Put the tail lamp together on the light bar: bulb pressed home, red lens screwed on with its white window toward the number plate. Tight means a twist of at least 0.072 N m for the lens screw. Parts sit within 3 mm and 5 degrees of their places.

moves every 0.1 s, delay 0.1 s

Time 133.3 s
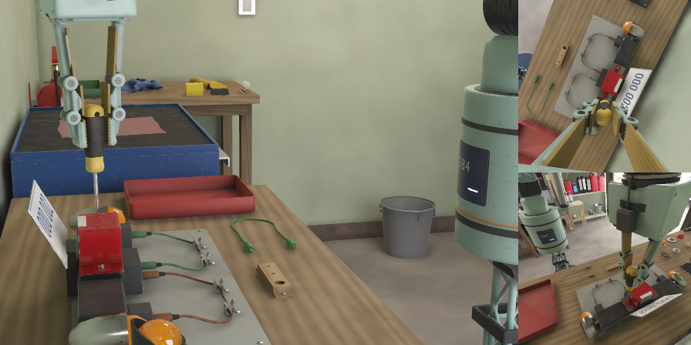C513 R439549527500600501407500464032e527404578

R500504500499519500500
hold
R500504500
hold
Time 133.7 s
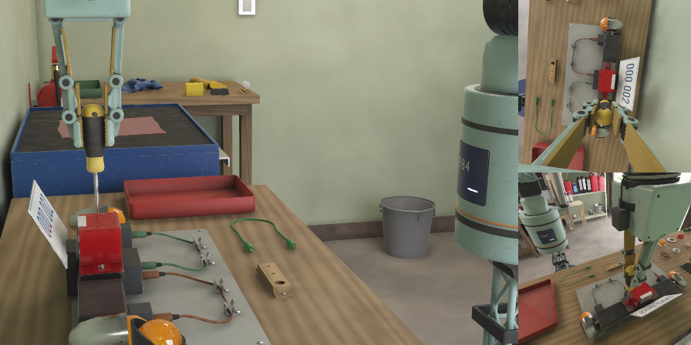C513 R439549527500600500402500480032e527404578

R500501500
R500497500
R500494500500492500500
R500494500500476500500
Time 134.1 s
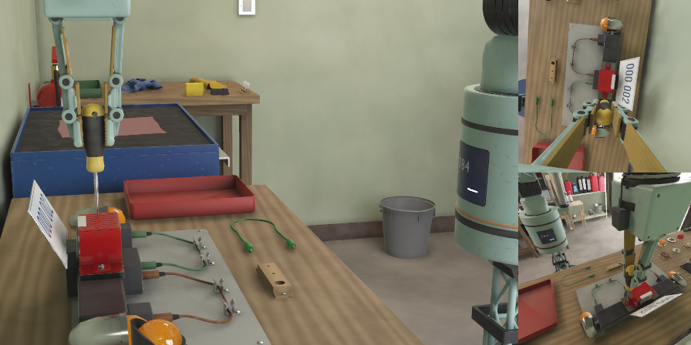C513 R439548527500600500403500476032e527404578

R500498500500464500500
R500501500500460500500
R501500501500459500500
R500499501500459500500
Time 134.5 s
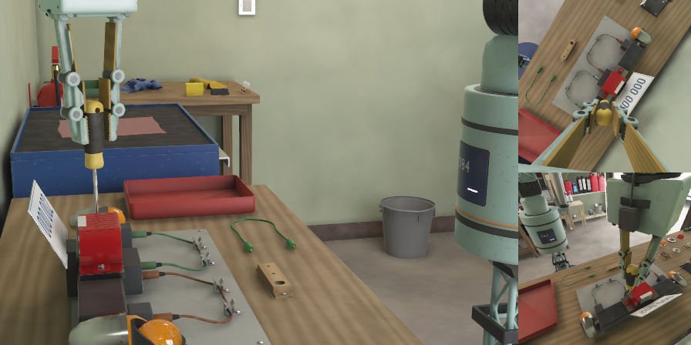C513 R439547527500600500431500428032e528403579

R500500501500459500500
R500500501500459500500
R500500500500459500500
R500499500501459500500
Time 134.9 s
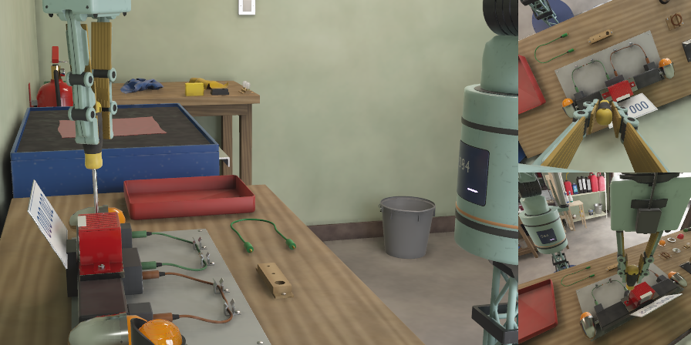C513 R439547528500600500485500401032e528403579

R500500500501459500500
R500500500500459500500
R499500501500459500500
R499500501500459500500
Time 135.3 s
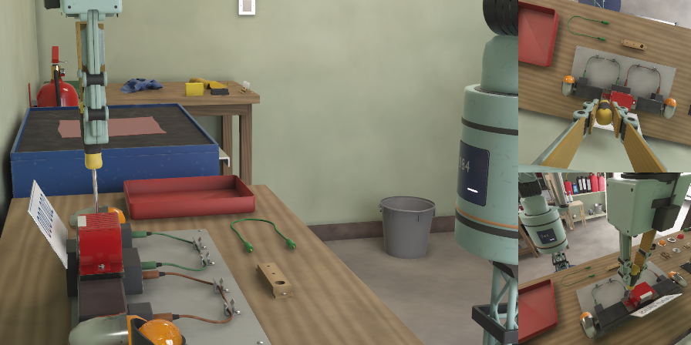C513 R439547528500600500545500411032e528403579

R499500500500459500500
R500500500500459500500
R500500500500459500500
R500500500500459500500
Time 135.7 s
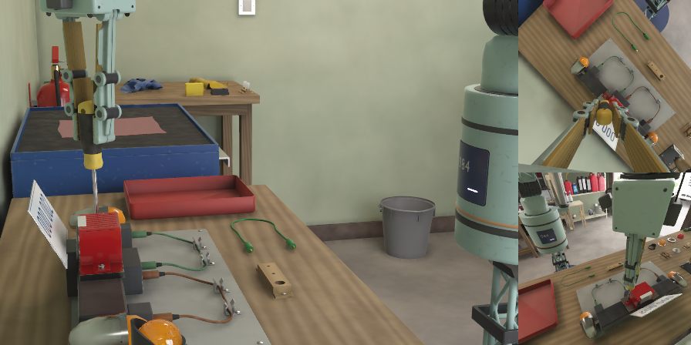C513 R439547528500600500588500452032e527403579

R499499500500459500500
R499499500500459500500
R499500500500459500500
R500500500500459500500
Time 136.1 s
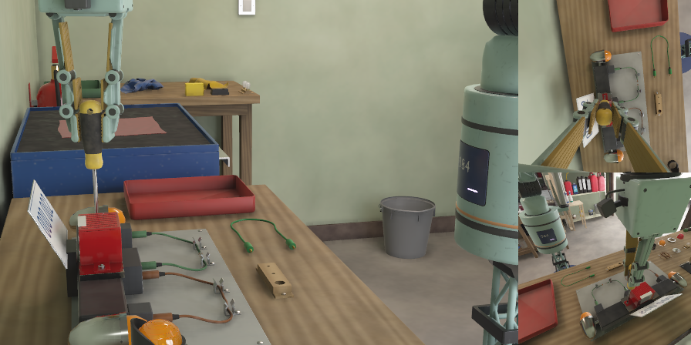C513 R439547528500600500599500512032e527403579

R500500500500459500500
R500499499500459500500
R500500499500459500500
R500500499500459500500
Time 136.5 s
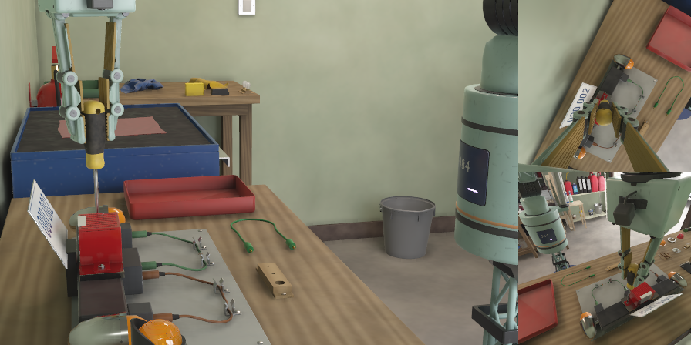C513 R439547528500600500575500566032e527403579

R500500500500458500500
R500499500500459500500
R500500499500459500500
R500500499500459500500
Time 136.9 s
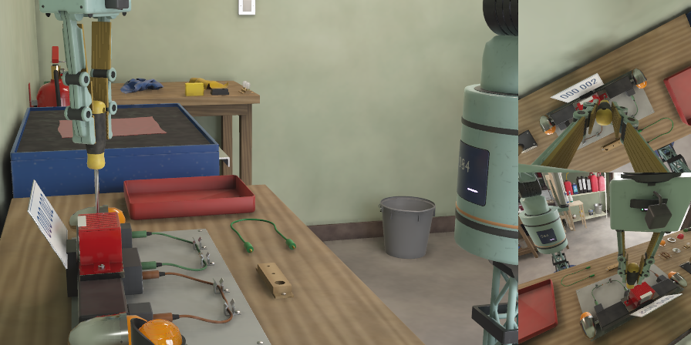C513 R439547528500600500523500597032e527403579

R500500499500459500500
R500502500500469500500
R500507500
R500509500499508500500
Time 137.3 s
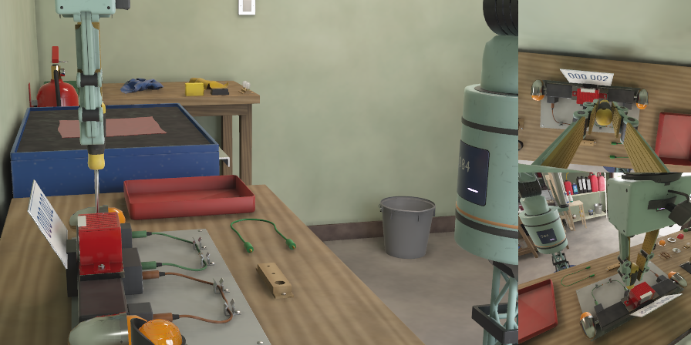C513 R439548527500600500480500598032e527404578

R500504501499527500500
R500503501500538500500
R500504500500541500500
R500504500500542500500
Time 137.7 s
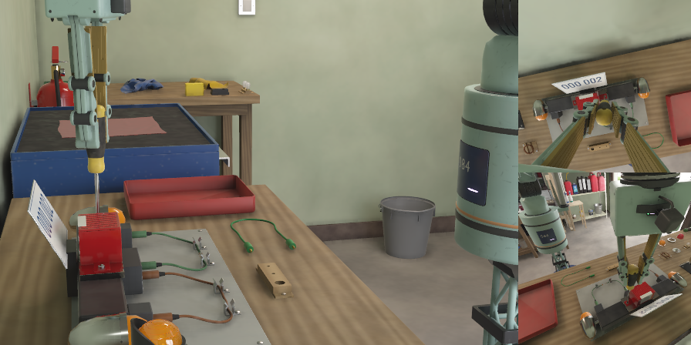C513 R438549528500600500527500596031e527404578

R500504501500543500500
R500504500499542500500
R500504500500542500500
R501504500500542501500
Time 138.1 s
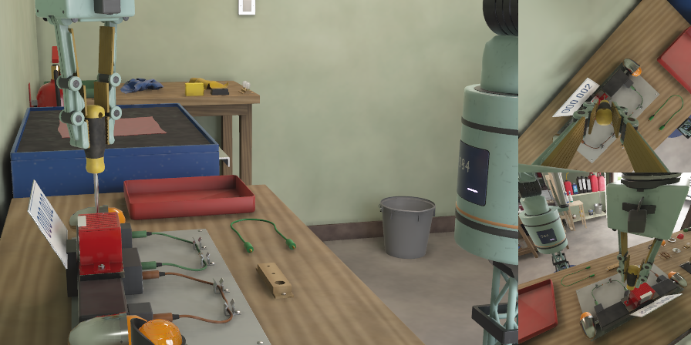C513 R439549528500600500578500563031e527404578

R500504500500542500500
R500504501499542500500
R500504501499542500500
R501504500500542501500
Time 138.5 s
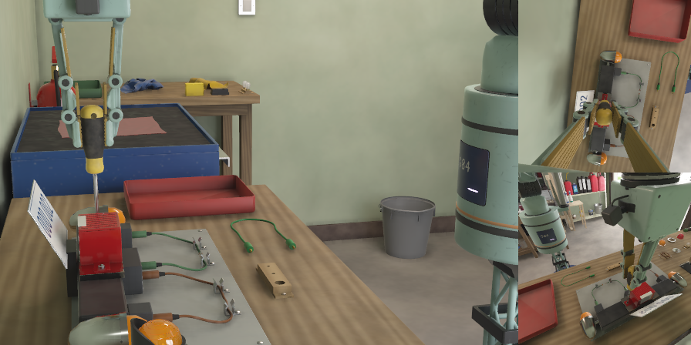C513 R439549528500600500600500507031e527404579

R501504500500542501500
R501504500500542501500
R500504500499543500500
R500504500499542500500
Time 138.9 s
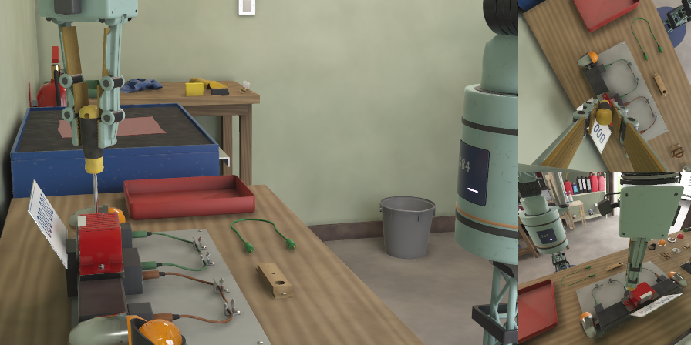C513 R439549528500600500586500448031e527404578

R500504500500542500500
R500504500500542500500
R500504500500542500500
R501504500500542501500
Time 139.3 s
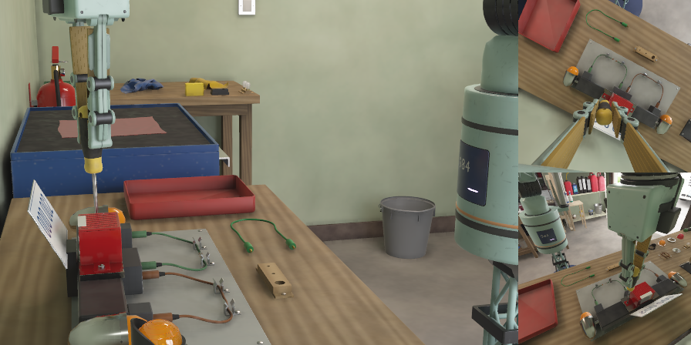C513 R439549528500600500541500409031e527404578

R501504500500542501500
R500504499500543500500
R500504499500542500500
R500504499500542500500
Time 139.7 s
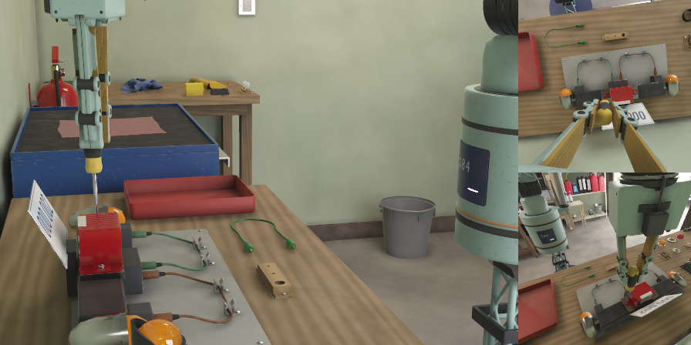C513 R439549528501600500481500402031e527404578

R501504500500542500500
R500504500499542500500
R499504500499542500500
R500504500500543500500
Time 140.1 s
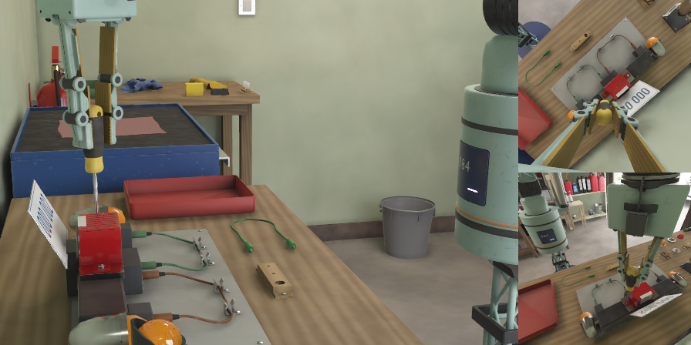C513 R439549528500600500428500431031e527404578

R500504499500543500500
R500504499500541500500
R500504500499528500500
R500504500499512500500
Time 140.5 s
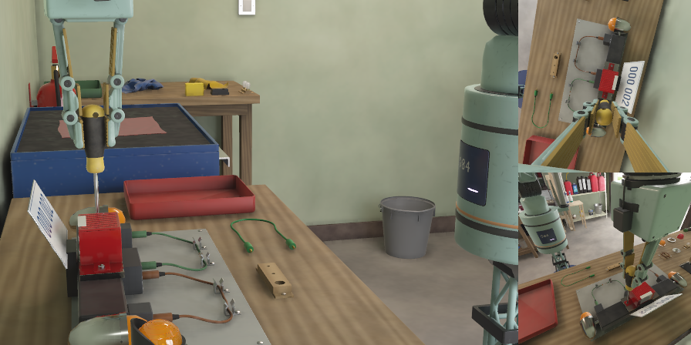C513 R439549527500600500403500478031e527404578

hold
hold
R500499500
R500495500500498500500
